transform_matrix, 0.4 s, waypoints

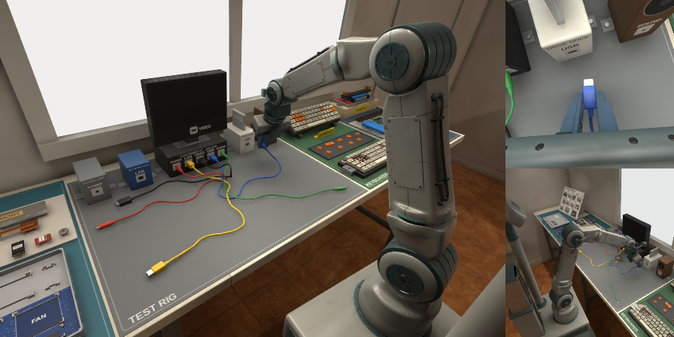R 608 7 73, 41 -5 -91, -10 -100 1, 16. Camera -73 477 505, 71 -45 -54, -51 -86 4
matrix: 0.906 -0.097 0.411 0.608 -0.085 -0.995 -0.047 0.007 0.414 0.007 -0.910 0.073; gripper: 0.016

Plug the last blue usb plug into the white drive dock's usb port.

matrix: 0.902 0.114 0.416 0.644 0.105 -0.993 0.044 0.016 0.419 0.004 -0.908 0.046; gripper: 0.000
